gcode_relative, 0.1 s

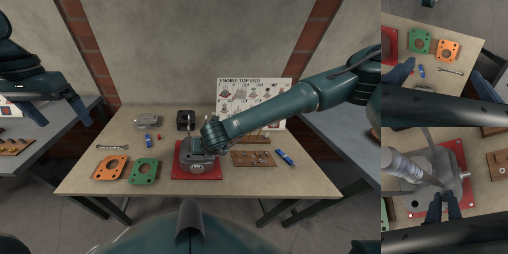R 425 -62 117, 44 -1 -90, -1 -100 0, 12. L 376 332 317, 0 -1 -100, 0 100 -1, 110. Base. Head 0 41. Camera 114 0 526, 75 0 -66, 0 -100 0

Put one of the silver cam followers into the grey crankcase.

T1 G91 G1 X0.1 Y0.1 Z-1.6 A0.0 B-0.2 C0.0 S27.4
